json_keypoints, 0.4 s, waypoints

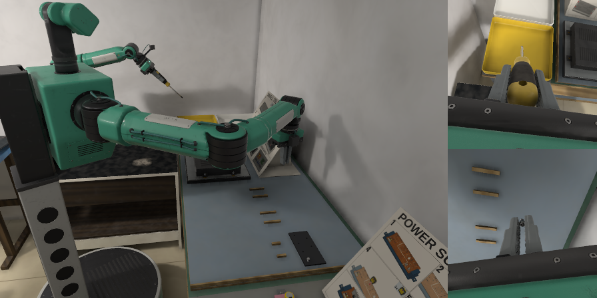R 625 -508 162, 1 -1 -100, 99 -17 1, 8. L 588 362 299, 62 -36 -70, -51 -86 -1, 33. Base. Camera -164 -1110 684, 57 69 -45, 78 -62 3
{"right": {"points": [624.1, -506.8, 282.2, 611.2, -505.5, 162.1, 638.8, -510.3, 162.4]}, "left": {"points": [513.7, 404.8, 383.3, 574.5, 339.3, 299.0, 601.2, 384.7, 299.5]}, "base": [0.0, 0.0, 0.000]}

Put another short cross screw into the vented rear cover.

{"right": {"points": [622.9, -511.6, 280.6, 614.2, -510.3, 160.5, 633.9, -513.7, 160.7]}, "left": {"points": [512.8, 399.7, 385.5, 581.9, 348.7, 301.2, 592.1, 365.9, 301.4]}, "base": [2.8, 9.7, 0.024]}
